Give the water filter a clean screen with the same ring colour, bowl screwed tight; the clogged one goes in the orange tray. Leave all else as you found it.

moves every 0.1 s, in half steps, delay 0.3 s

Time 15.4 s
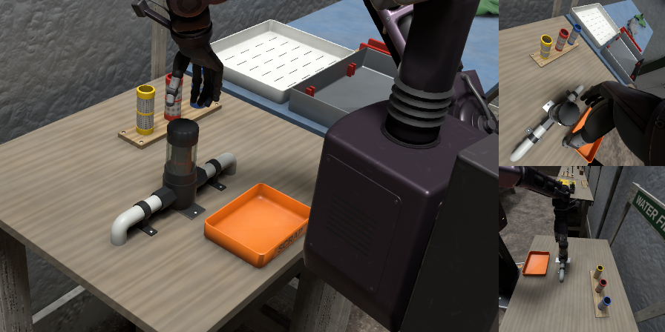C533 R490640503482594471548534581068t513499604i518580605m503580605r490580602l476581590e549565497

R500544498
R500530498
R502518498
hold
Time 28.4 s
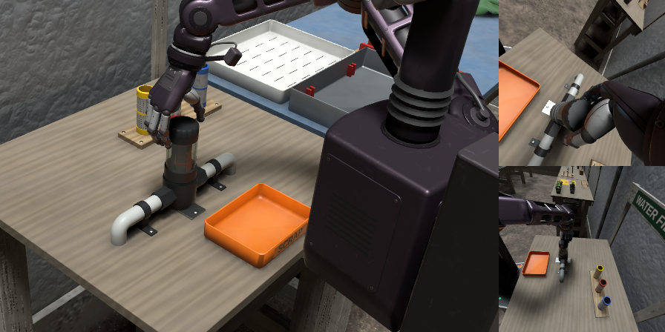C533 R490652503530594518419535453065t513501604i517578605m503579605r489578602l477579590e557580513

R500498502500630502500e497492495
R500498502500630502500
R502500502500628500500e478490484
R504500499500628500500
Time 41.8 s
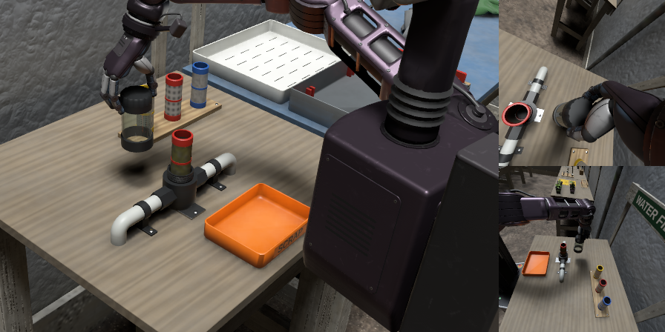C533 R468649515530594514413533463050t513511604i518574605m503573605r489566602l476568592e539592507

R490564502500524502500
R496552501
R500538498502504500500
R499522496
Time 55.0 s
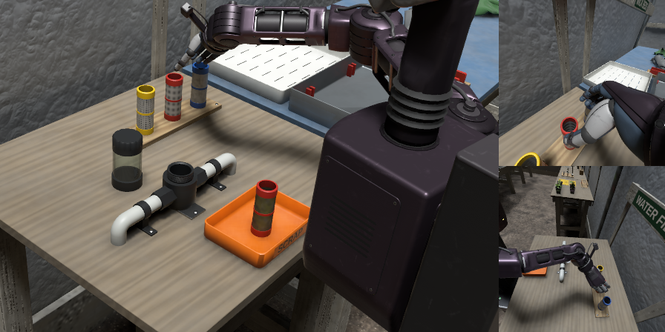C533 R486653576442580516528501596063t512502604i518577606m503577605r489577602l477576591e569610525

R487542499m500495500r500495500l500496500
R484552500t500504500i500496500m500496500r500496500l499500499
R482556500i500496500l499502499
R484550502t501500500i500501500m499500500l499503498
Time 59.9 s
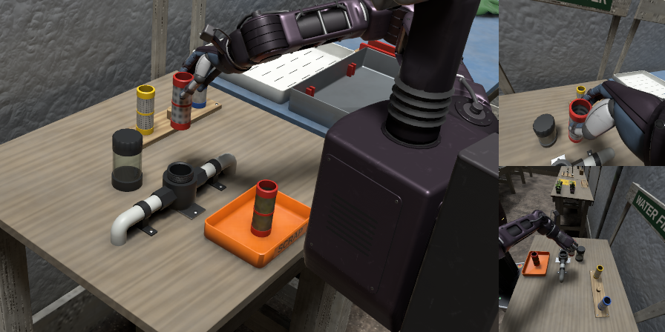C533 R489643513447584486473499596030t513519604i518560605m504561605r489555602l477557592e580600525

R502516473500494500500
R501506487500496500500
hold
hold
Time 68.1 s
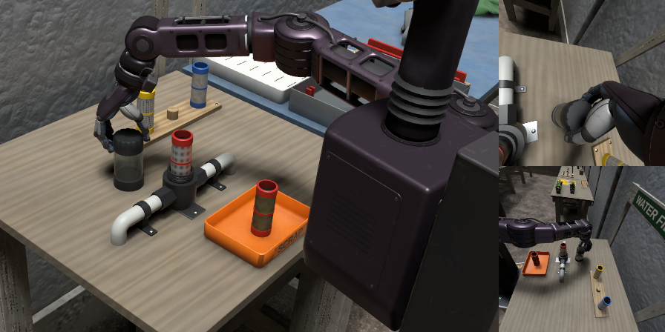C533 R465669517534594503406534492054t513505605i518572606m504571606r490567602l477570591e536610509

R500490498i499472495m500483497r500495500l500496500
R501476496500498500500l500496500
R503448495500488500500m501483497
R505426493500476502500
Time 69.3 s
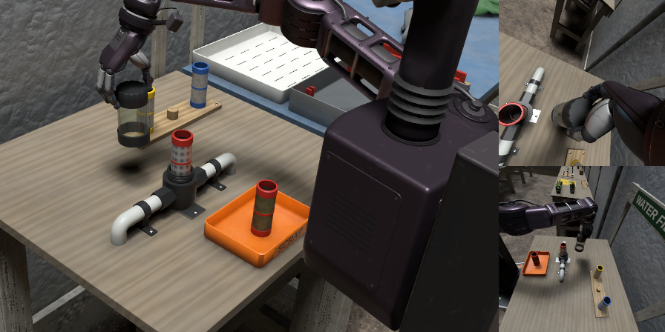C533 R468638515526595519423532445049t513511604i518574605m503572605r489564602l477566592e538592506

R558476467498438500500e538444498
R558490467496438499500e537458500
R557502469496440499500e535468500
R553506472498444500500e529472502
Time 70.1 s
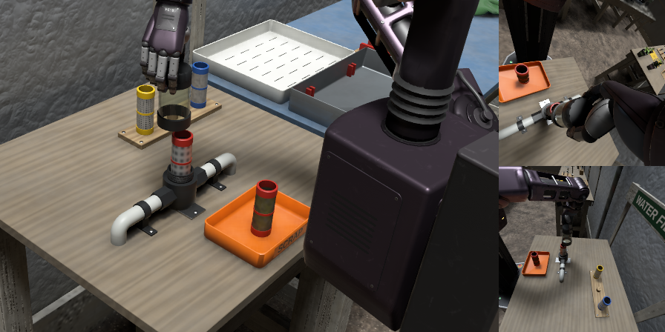C533 R488627504502596529491529405049t513511604i518574605m503572605r489564602l477566592e551572505

hold
hold
R500504498
R500510498500498502500
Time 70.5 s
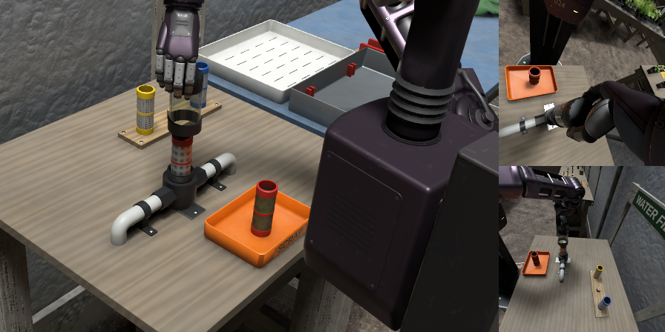C533 R490628503500596528500528404049t513511604i518574605m503572605r489564602l477566592e552571505

R500522498498492502500
R500532500499484504500
R500542500498468502500
R502546498500452502500e483524506
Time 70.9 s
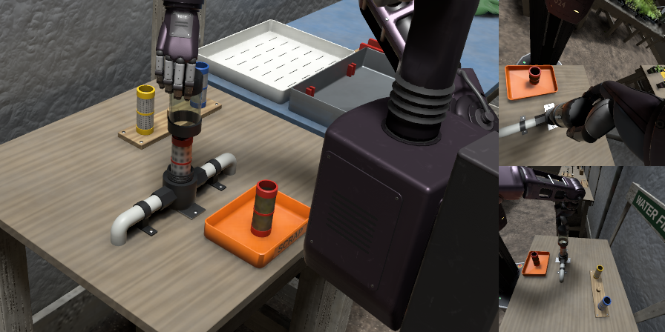C533 R490629503499596528501528404049t513511604i518574605m503572605r489564602l477566592e552572506

R501550496500440500500e472516494
R501550496500438500500e468508485
R500546498500448500500e473510488
R500540498500460500500e480514494
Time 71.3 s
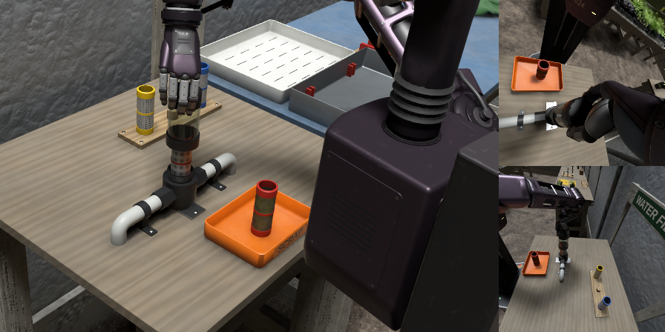C533 R490638504490596526525528407049t513511604i518574605m503572605r489564602l477566592e549577507

R502530498502476500500e491518504
R503524497504490501500
R503518495507498503500
R503512493509500504500t502536489m502483496e508502507
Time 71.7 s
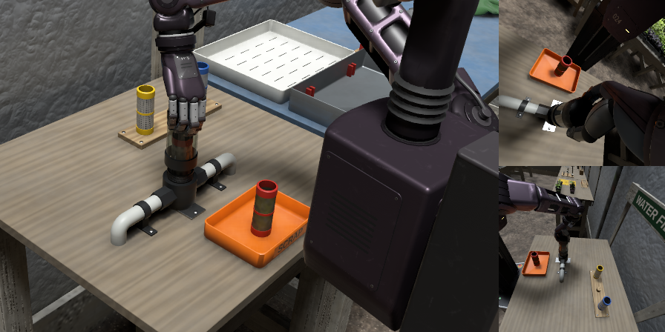C533 R490648504482596521556528422049t513511604i518574605m503572605r489564602l477566592e544580506

R501506494509500504500e508502507
R501504496507502503500
R503502495
R501502496504500501500t502539488i498475496m501485497
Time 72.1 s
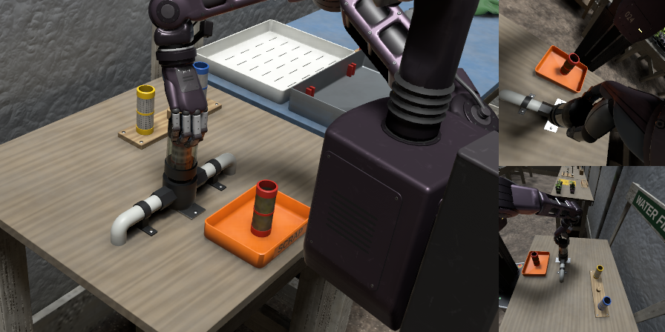C533 R490651503480595525556532424050t512509604i518573605m504572605r489564602l477566592e545581507

hold
hold
R501502496504518501500e508504507
R499502496504538501500e513510513
R499502494504560501500
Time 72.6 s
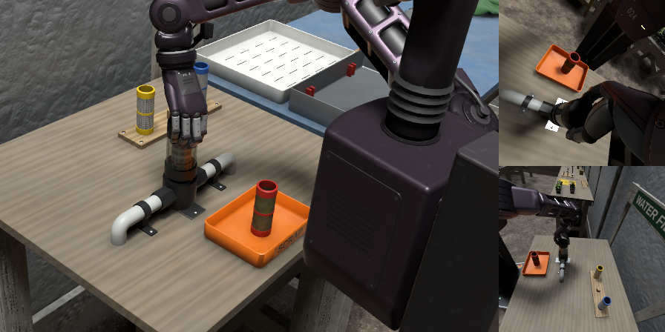C533 R490651503481595526556532424051t512508604i517572605m504571605r489564602l477566592e545581507

R497502495504578501500
R495502495504598501500t505540488m501485498e526502517
R495502497504616501500e537514527
R495502497504624501500e541512526
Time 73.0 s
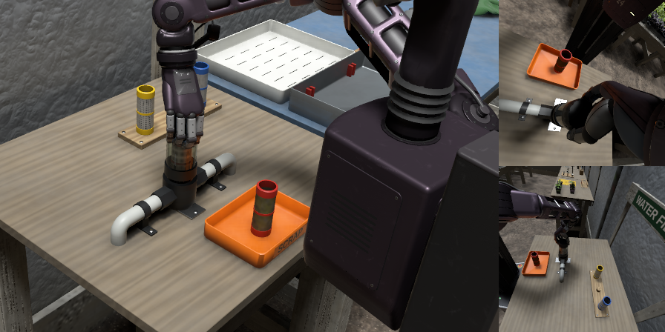C533 R490651503490595531531533411051t510508604i517572605m504571605r489564602l477566592e547582509

R496502499504628501500
R496502499504628499500e527476502
R496502501503626497500t506540488e520472496
R496502501503626497500e515474493
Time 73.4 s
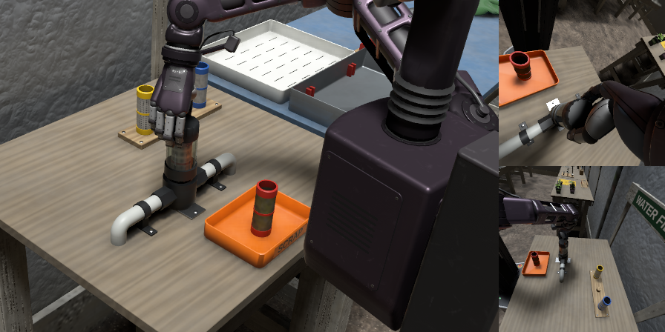C533 R490651503515595529458533415051t510508604i518572605m504571605r489564602l477566592e555584514

R498502502503626497500e508478492
R500502502501626496500e503484493
R500504502501626496500e494488491
R500504502501628496500e485488487
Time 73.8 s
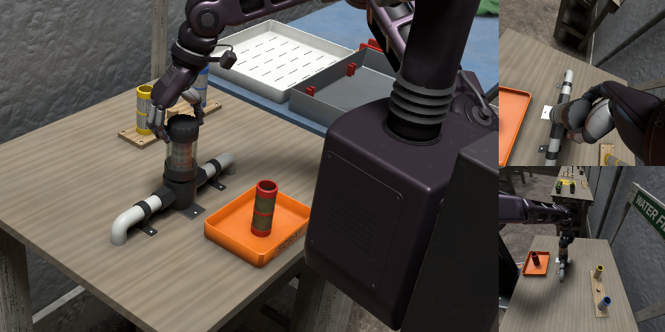C533 R490652503532594507408533478051t511508604i517572605m504571605r489564602l477566592e559579514

R502502502501628496500e478490484
R502502500499628496500
R504504499497628497500t506540488
R504502499497626497500
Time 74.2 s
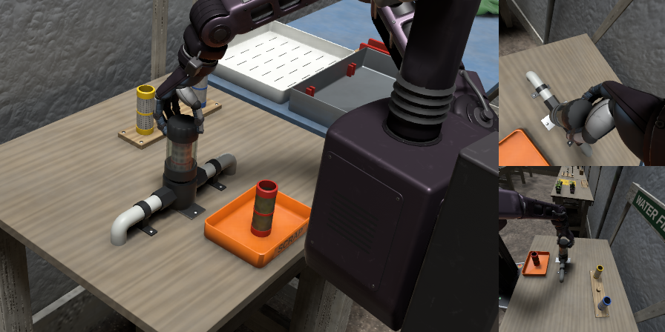C533 R490652503525595480424532556051t511509604i517572605m504571605r489564602l477566592e558576511

R504502499497628497500
R503504497495628497500e459494472
R505502495496628499500
R503502495496626499500e466500477
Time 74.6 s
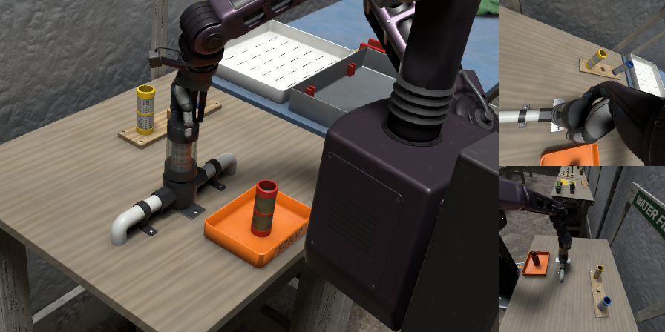C533 R490652503500595467494533594051t512508604i517572605m504571605r489564602l477566592e551573506

R503504495496618501500e470498476
R501502496496578501500
hold
R500502500497508503500
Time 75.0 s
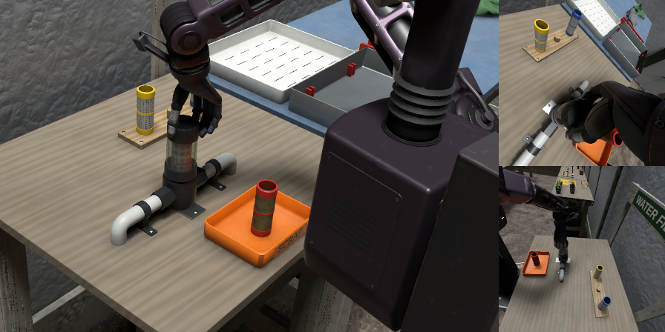C533 R491652503475594478569533565051t513508604i517572605m504571605r489564602l477566592e544572500

hold
hold
hold
R500500500t502521497i499487499m500492499
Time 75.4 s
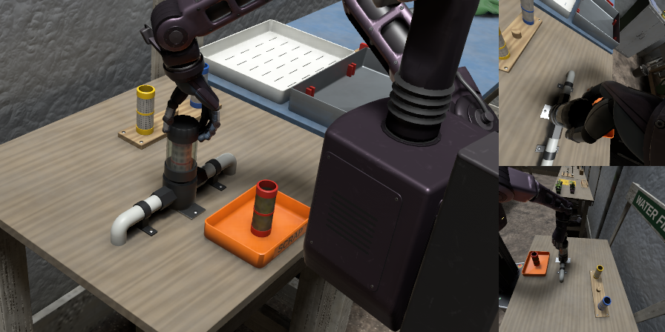C533 R491652503471595485583532546051t513509604i517572605m504571605r489564602l477566592e543572499

R500496500t500501500i500499500m500499500
Rt500498500i500502500m500502500r500502500l500502500
R500498500497490503500t500496500i500504500m501504500r500505500l500505500
R498500500498450502500t500489499i500509500m500510500r500514500l500513499
R496500501498404502500t500491499m500510500r500512500e524496515
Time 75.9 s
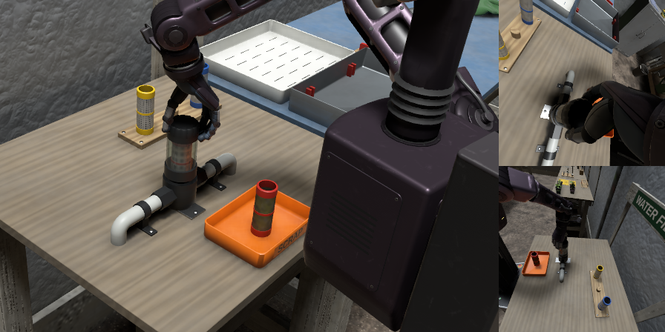C533 R491652503471594484583533546054t513506604i517574605m503572605r489565602l477566592e543572499

R496498501500378502500t500495500i500502500m500504500
R496498499500372500500t500501500i500497500m500498500
R495500497500372500500t500503501e543526546
R493500497500370500500
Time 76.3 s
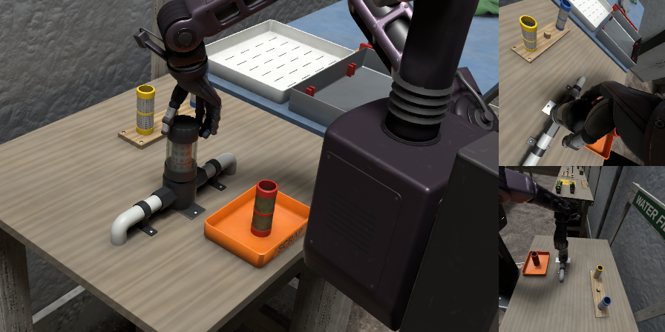C533 R490652504483594470546534582072t513497604i517582605m504582605r489577602l477578591e547572502

R495500497500372500500
R495500495500374500500t500501500e536528533
R496500493500372500500
R496500493500372500500
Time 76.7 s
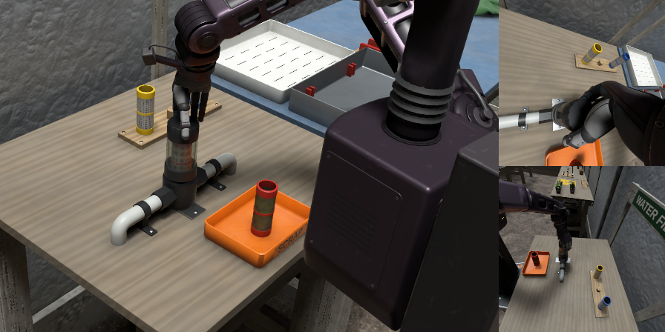C533 R490652503513594468465534587066t513500605i517578605m504578605r489578602l477578591e555577511

R498498492500372500500e518540525
R498498492500372500500e511540520
R500500492500372500500e502548518
R501500494500372500500e492544512
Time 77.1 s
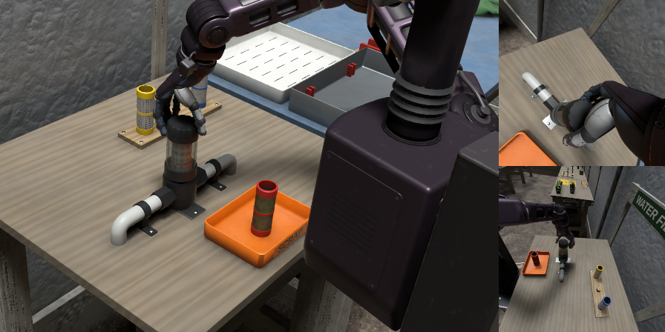C533 R490652503533594490410534527065t513501605i517578605m504578605r489578602l477578591e560585517

R503500495500372500500e485536505
R503500493500370500500e473526498
R505500493500370500500e466500487
R505500493500370500500e461468474
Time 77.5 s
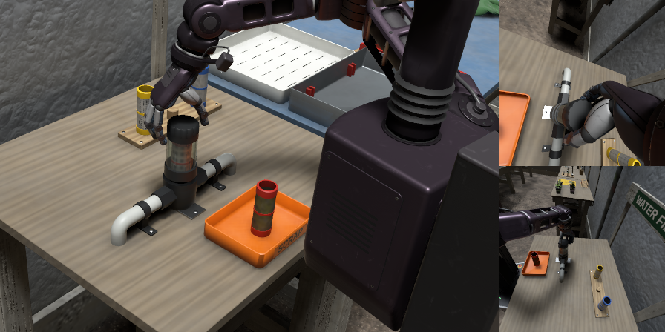C533 R490652503526594522429534438065t513501605i517578605m504578605r489578602l477578591e559593519

R505498497502370502500e460458468
R503498497500372502500e460462466
R504498499500372500500e462468466
R504498499500378500500e466466467
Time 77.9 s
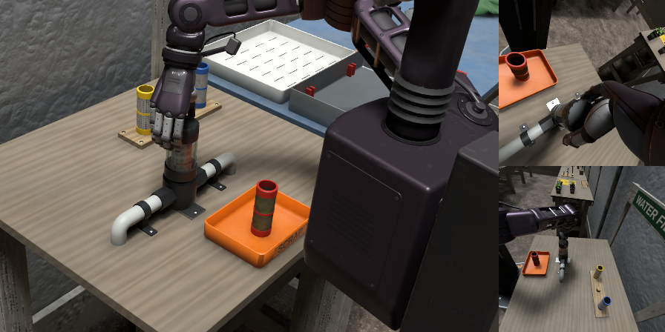C533 R490652503502594534494534406065t513501605i517578605m504578605r489578602l477578591e552589515

R504498499500420500500
hold
R502502498502494500500
R500500498e497494495
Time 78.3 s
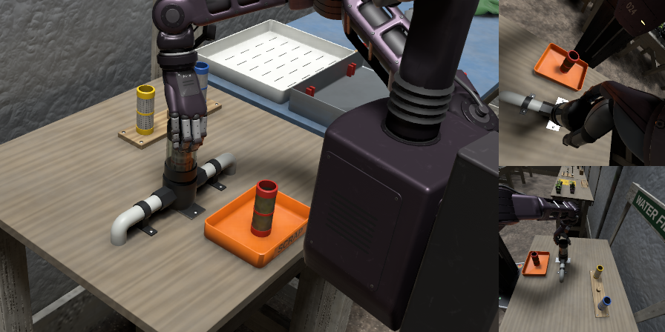C533 R490651503477594526561534429065t513501605i517578605m504578605r489578602l477578591e546583509

hold
hold
hold
Rt500512500i500488500m500488500r500488500l500488501
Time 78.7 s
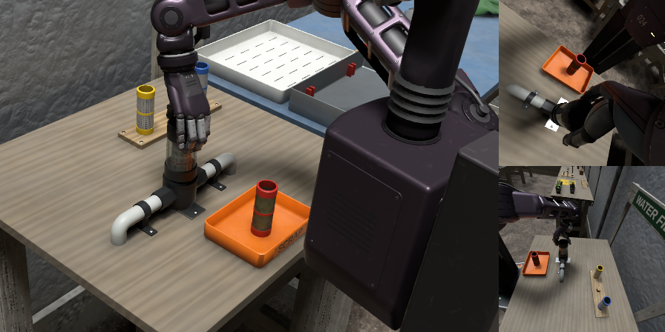C533 R490652503477594526563534431065t513501605i517578605m504578605r489578602l477578591e546583508

hold
Rt500511500i500488500m500488500r500488500l500492501
Rt500506500i500497500m500499500r500499500l500501500
Rt501522498i500490500m500496499l500503500
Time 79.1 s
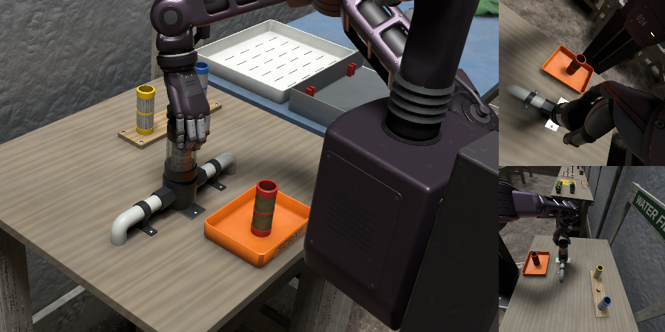C533 R491652503477594526563534431054t513506605i517573605m504572606r489570602l477569592e546583508

Rt502537492i500482498m500491498
R499500496500528500500t503540489i499478497m500489497
R497500495500574500500t503540488i499475496m500486497r500498500l500498500e511492502
R497500495500612502500
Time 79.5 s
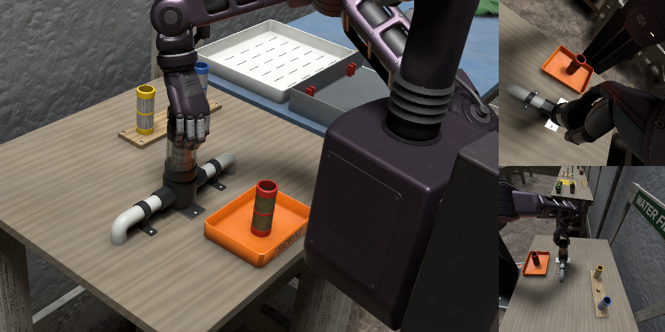C533 R490652503477594525563534430052t513508605i518573605m503573605r489568602l477569592e546583508

R497500495502626502500e531502520
R495500495502630500500m501485498e539518530
R493500497502630500500e538510524
R493500497502630502500
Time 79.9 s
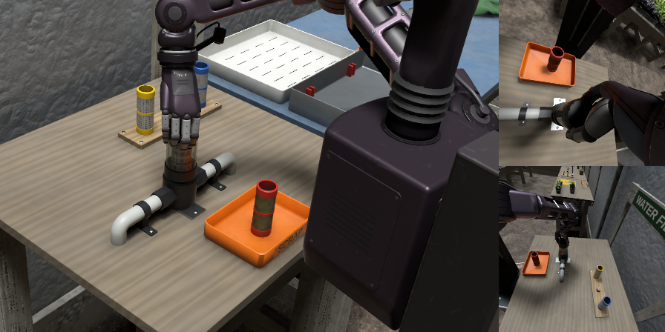C533 R490652503497594534508534406051t512509605i517573605m503573605r489566602l477568592e549582510

R496500499502628502500e529472500
R496500499502628500500e524474497
R496500501502628498500e516480497
R498502500502628498500t506538489m500485497e512484497
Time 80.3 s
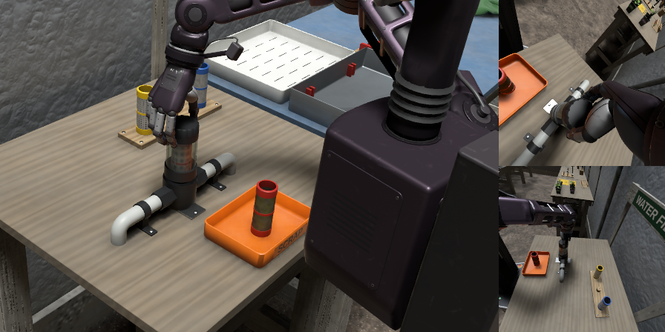C533 R490652503527594519424533444051t511509605i518573605m503573605r489566602l477568592e556581513

R498502502502628498500e503486495
R498502502502628498500e494488491
R500500502502630498500e485488487
R502500502502630498500e478490484
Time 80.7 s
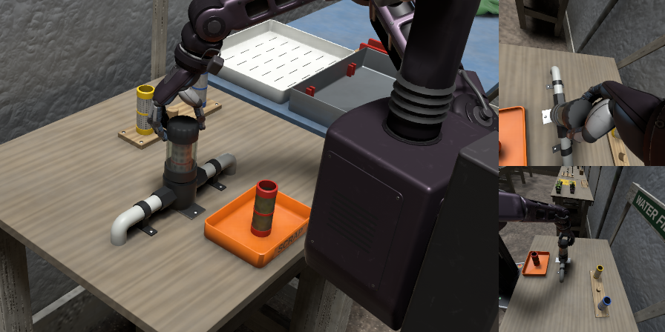C533 R490652503533594494407533513051t512509605i517573605m503573605r489566602l477568592e559578513

R502500502499630496500
R504500499499628496500
R504500499499628496500e457480464
R504500499500630498500
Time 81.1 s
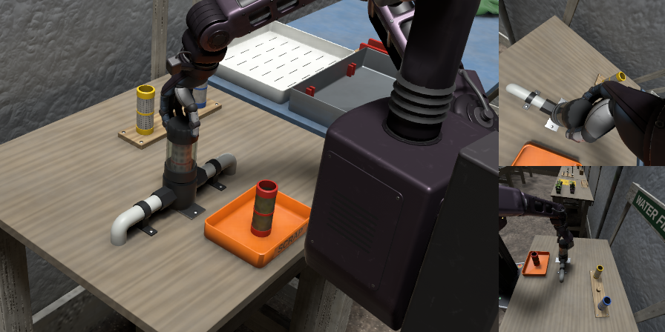C533 R490652503513594468462534586051t513509605i517573605m503573605r489566602l477568592e556576510

R503500497500630498500e460490468
R505500497498628498500
R505500495498628498500e468500476
R503500495498602500500
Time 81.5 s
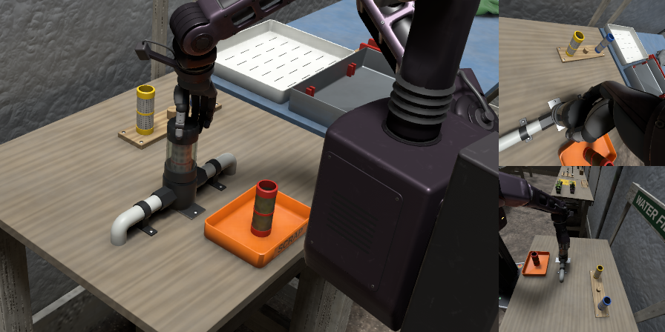C533 R490652503484594471544534583051t513509605i517573605m503573605r489566602l477568592e548572503

R502500498498554500500
hold
R502500498498502500500t503538489
hold
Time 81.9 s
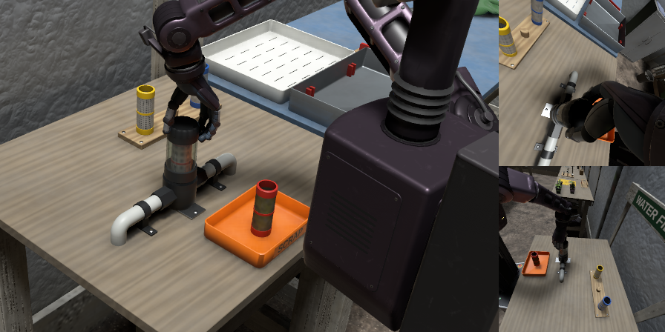C533 R490652503471594484582534547051t513509605i517573605m503573605r489566602l477568592e543572500

Rt502530493i499481498m501489498
Rt500510499i500493500m500496500
R500498500t500499500i500501500m500501500r500501500l500501500
Rt500497500i500503500m500503500r500504500l500503500
R500500498500492502500t500496500i500505500m500505500r500506500l500506500
R500500498500450502500t500490499i500509500m500509500r500511500l500510498
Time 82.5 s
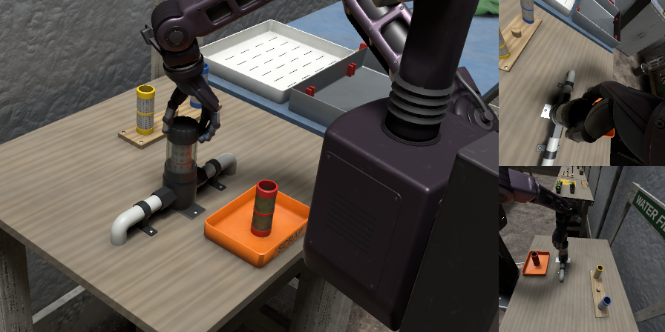C533 R490652503471594484582533546053t513508605i517574605m503573605r489566602l477568592e543573500

R498498500498404500500t500492499i500506500m500506500l500508498
R496498501498380500500t500496500i500499500m501500500e529498520
R494500501500372500500t500501500
R494500499500372500500l500501500
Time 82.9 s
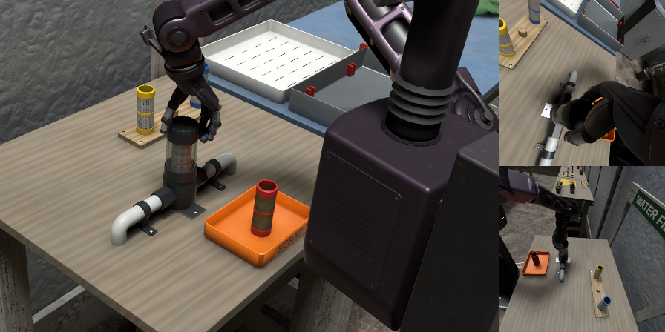C533 R490652503474594477570534563067t513501604i517581605m503580605r489574602l477576591e546573502

R495498497500372500500e538514533
R495500497500374502500
R495500495500372502500
R496500493500372500500e532534532
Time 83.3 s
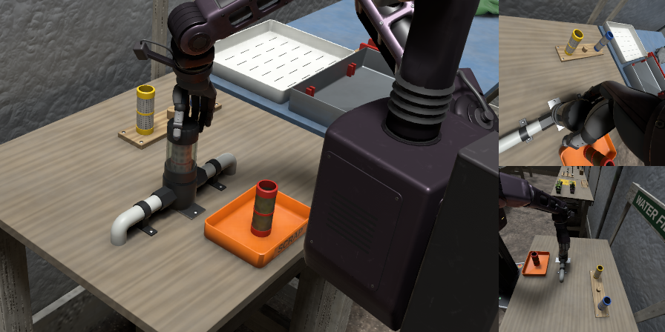C533 R490652503502594465496535594066t513500604i517578605m504578605r489578602l476579590e552574508

R496498493500372500500e527536529
R498498492500372500500e521542528
R498500492500374500500e512548526
R500500492500372500500e503552522
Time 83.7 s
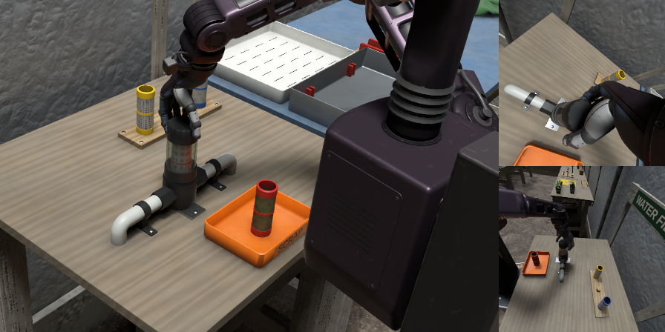C533 R490652503528594480424535555065t513500604i517578605m504578605r489578602l476579590e559581514

R501500494500370500500e493552516
R503500493500370502500
R503500493500370502500e480536502
R505500493502372500500e468498487
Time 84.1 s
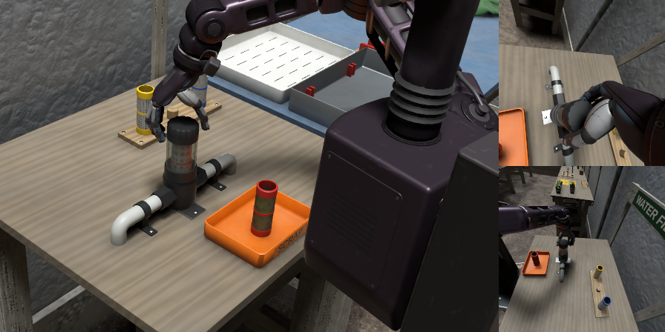C533 R490652503533594508409534475065t513500604i517578605m504578605r489578602l476579590e560591519

R505498493502372500500e459468474
R505498495502372500500e458460468
R504498499500372500500e460462466
R504500501500370500500e461462464
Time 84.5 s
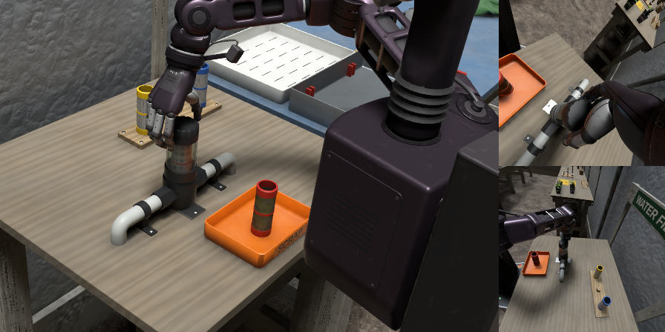C533 R490652503514594531463534414065t513500604i517578605m504578605r489578602l476579590e554592517

R504498501500378500500e468470468
R503498497500422500500
R502498498500468500500
hold
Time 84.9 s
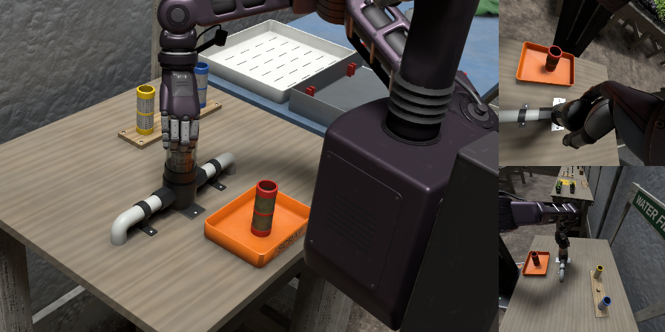C533 R490652503484594530544534417065t513500604i517578605m504578605r489578602l476579590e547585510

R500500498
hold
hold
hold
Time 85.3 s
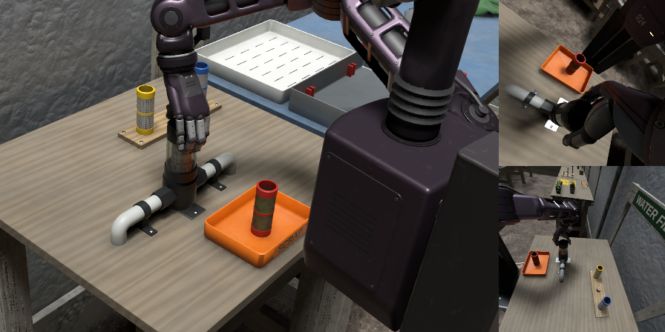C533 R490652503477594525563534430065t513500604i517578605m504578605r489578602l476579590e546585509

hold
R500500498
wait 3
Rt500514501i500489500m500488500r500488500l500489502
hold
Ri500489500m500488500r500488500l500493501
Rt500505500i500498500m500499499r500499500
Rt501522497i500490499m500495498
